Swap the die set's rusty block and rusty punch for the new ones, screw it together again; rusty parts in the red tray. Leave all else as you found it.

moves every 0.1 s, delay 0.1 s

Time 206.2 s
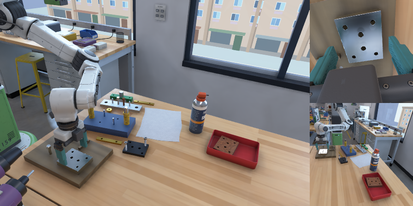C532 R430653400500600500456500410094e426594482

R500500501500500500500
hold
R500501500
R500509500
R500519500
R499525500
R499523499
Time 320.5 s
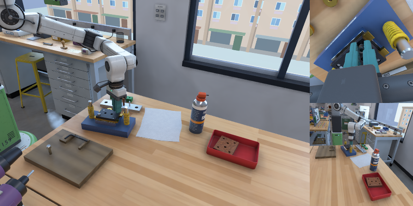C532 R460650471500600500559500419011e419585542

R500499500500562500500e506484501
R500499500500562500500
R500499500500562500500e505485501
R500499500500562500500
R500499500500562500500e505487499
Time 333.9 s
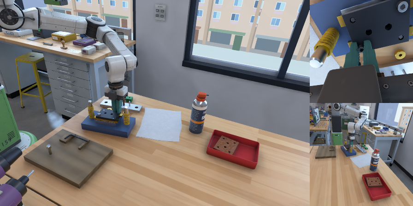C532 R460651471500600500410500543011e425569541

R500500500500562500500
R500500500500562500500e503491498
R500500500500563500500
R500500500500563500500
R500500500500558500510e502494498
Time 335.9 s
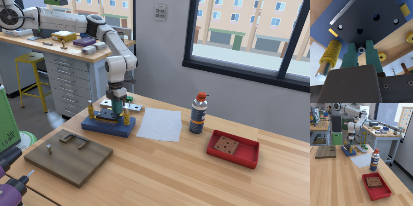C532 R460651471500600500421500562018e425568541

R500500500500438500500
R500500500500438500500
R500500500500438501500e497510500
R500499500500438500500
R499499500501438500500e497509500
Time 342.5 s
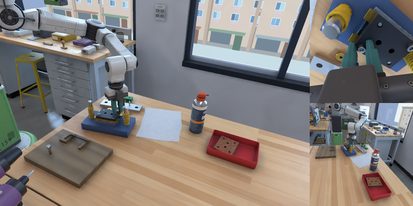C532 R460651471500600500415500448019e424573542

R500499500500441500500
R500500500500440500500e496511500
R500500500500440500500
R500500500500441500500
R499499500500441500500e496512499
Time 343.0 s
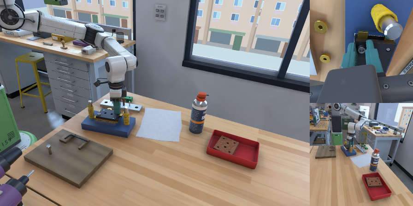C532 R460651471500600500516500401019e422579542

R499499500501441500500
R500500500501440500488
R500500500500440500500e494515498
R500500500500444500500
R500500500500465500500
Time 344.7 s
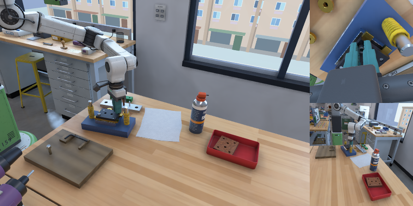C532 R460651471500600500547500412011e421582542

R499500500500559500500
R499500500500559500500e504488500
R499500500500558500500
R499500500500558500500e504489500
R499500500500559500500
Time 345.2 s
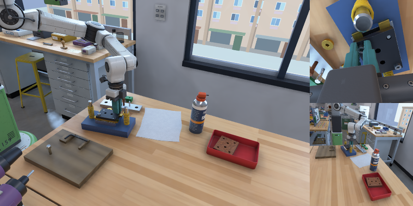C532 R460651471500600500446501416011e423575542

R499500500500559500500e504489499
R500500500500559501500
R500500500500559501500e503492498
R500500500500558500500
R500500500500558500500e503492498
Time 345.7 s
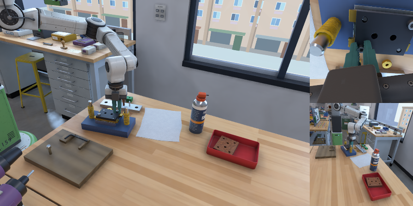C532 R460651470500600500400500506011e425570541

R500500500500559500500
R500500500500559500500e503492498
R500500500500558500500
R500500500499552500500e502493499
R500500500499544500500
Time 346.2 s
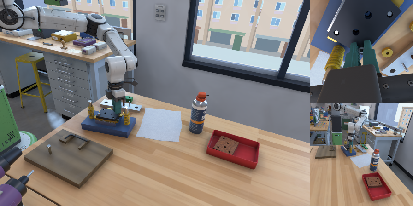C532 R460651471500600501455499590011e426567541

R500500500500491500500
R499500500501474500500
hold
hold
hold
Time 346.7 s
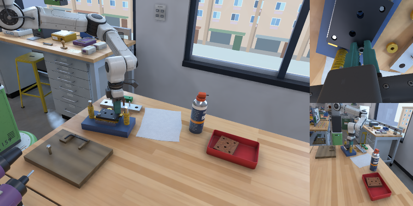C532 R460651471500600501465500593011e426567541

R500500500500500500515
hold
hold
hold
hold
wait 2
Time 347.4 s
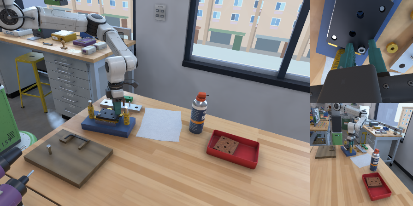C532 R460651471500600501464500593026e426567541

hold
R500490500500487500500
R500481500500474500500
R500474500500463500500e500488504
R500472501500457500500e499486506
R499475508500452500500e494499510
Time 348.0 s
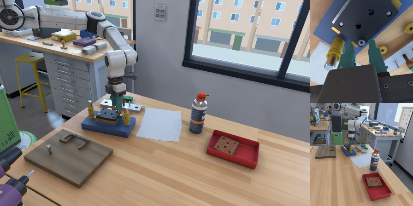C532 R460643471500600500431500572026e426564542

R499483518500448501540e487510518
R498497530500445501540
R497508539500444500540
R497515544501443500540e474513529
R497518545500443500539e473515526
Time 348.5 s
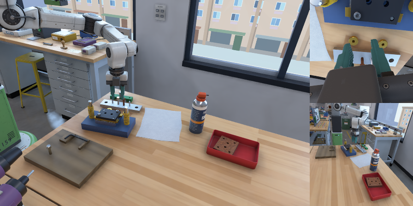C532 R460640484500600500401500484039e418567552

R498520545500443500500e472516524
R497522544500444500500e471518522
R498524541500448500500e473519517
R498525535500455500500e477519512
R499525522500471500500
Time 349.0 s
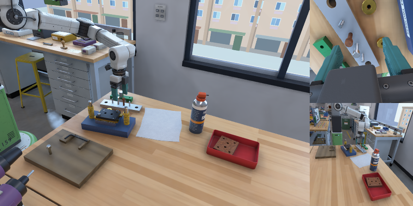C532 R459651507500600499458499409073e404576565

R499523510501487500500
R500514503501496500500
R499505500
hold
hold
hold
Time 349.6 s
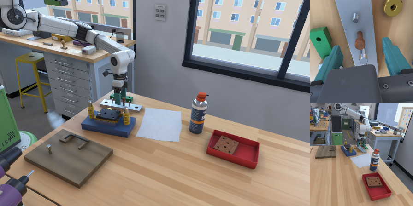C532 R459659511500600500477500403073e400582566

hold
R500511500
R501521500
R500525500
R500522500500501500500
R500514500
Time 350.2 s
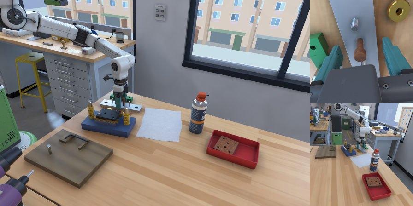C532 R459667511500600500477500403073e399586564

hold
hold
R500499500500500500473
hold
hold
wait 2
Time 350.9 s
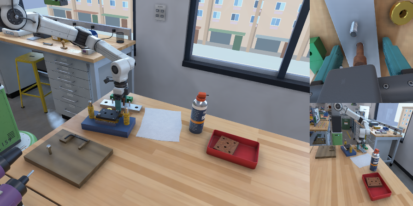C532 R459670511500600500476500403072e399588563

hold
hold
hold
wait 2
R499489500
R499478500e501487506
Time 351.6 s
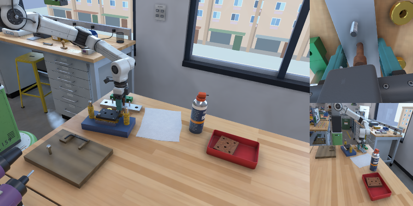C532 R459670511500600500476500403056e399588563

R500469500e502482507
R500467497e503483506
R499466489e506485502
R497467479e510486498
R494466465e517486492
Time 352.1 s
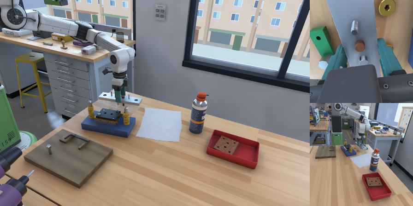C532 R458654508500600500476500403056e401581566

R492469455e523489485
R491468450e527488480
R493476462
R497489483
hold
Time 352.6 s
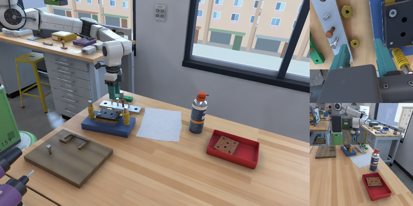C532 R455640488500600500476500403046e411574558

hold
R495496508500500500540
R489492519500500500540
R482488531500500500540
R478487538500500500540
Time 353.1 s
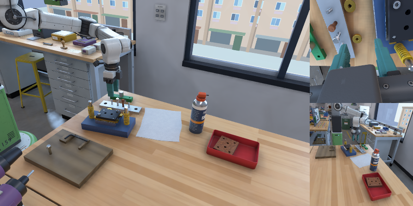C532 R453638492500600500476500403046e409574561

R476488543500500500540e461489533
R476491543500500500540e459491530
R479495535e465493523
R485497525
R492498513
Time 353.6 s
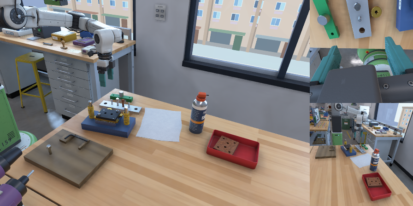C532 R441633513501600500476500403086e390569577

R497499505
hold
hold
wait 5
R500500501
hold
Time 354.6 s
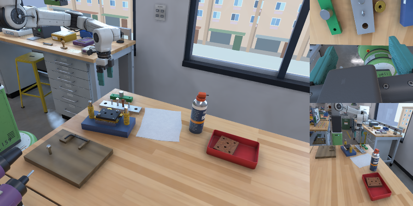C532 R439633516500600500476500403094e387569579

hold
hold
R507508497500500500479
R514517494
R522529490
R527536489500501500500
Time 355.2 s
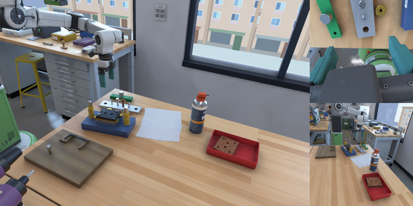C532 R442636515500600500476500403094e389571577

R530541488e523520479
R529540489e522519478
R523534490e517517481
R517525493e511513486
R509513496499501500500
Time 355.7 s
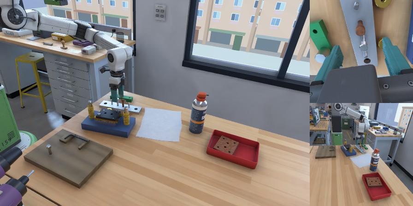C532 R456656509499600500475500403073e400581566

R503504499
R500500500
hold
hold
R500510500
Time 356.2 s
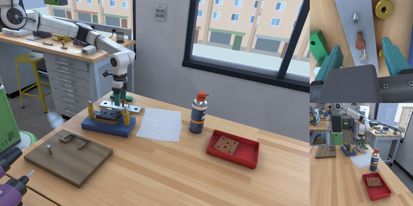C532 R458659508499600499474499403073e401583564

R500521500
R500526499
R500522499501500499500
R499513499
hold
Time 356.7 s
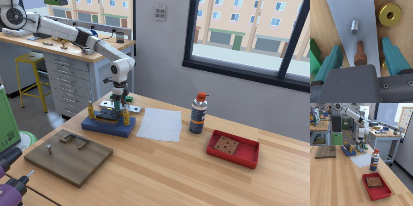C532 R458669508500600500474500403073e400588562

hold
R500500501500500500473
hold
hold
hold
hold
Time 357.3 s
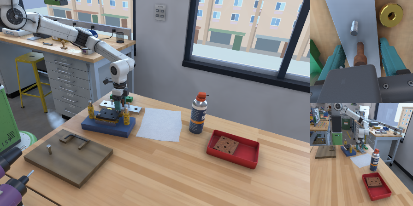C532 R458670508500600500474500403060e400589562

hold
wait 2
R500489500
R500478500e503487505
R500470499e503483507
R500467497e503484506
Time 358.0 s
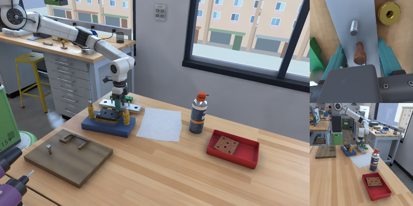C532 R458666508500600500474500403056e401587563

R499467491e505485503
R497467483e509486499
R495466470500499500500e515487493
R493463459e521487487
R491462454e525486482
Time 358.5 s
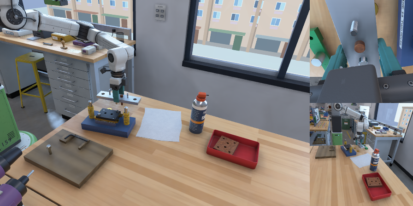C532 R457650501500600500475500403056e405579563

R491464453e526487479
R491471450499499500500e527490474
R491480449e527494470
R492492457e522500471
R494500467500500500500e515504477
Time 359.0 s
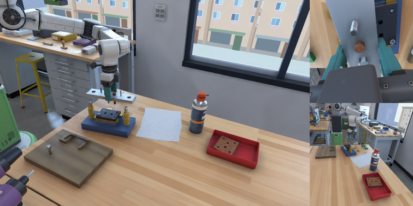C532 R452635475500600500476500403056e418574550

R496503482e508503486
hold
hold
hold
R500497500
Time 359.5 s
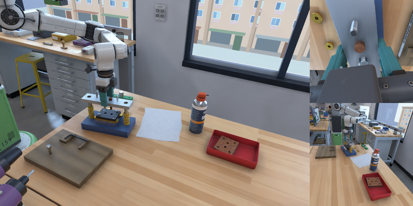C532 R450636467500600500476500403056e422575544

R500498500
R500499500500500501500
R500501500
R500503500
R499504500
R499504500
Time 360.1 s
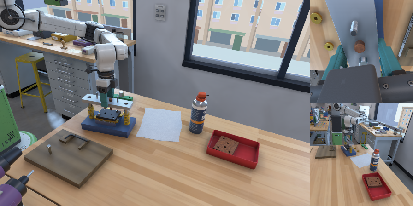C532 R450637466499600500476500403056e422576544

R499503500
R500503500
R500503500
R500504500
R499504500
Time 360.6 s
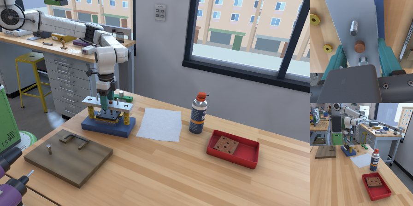C532 R450640466499600500476500403056e421578543

R499503500
R500503500
R500503500
R500503500
R500503500
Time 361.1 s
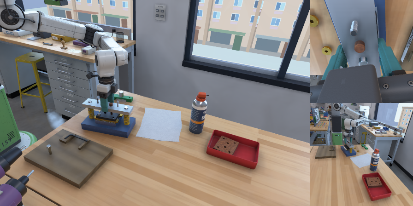C532 R450643466499600500476500403056e421580543

R500502500
R499500500
hold
hold
R500498500500500500500
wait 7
R500500500500500500517
hold
hold
hold
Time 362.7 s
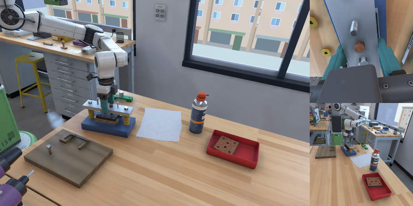C532 R450645467500600500476500403056e420580543

hold
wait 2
R499499500
hold
hold
R500499500
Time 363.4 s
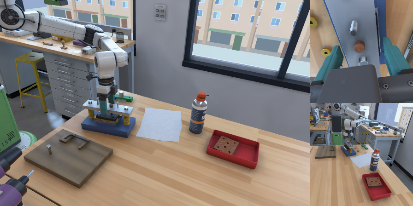C532 R450645466500600500476500403073e420580543

R500493500500500501500
R500486500
R501481500
R503479500500500500460
R508480498500500499460
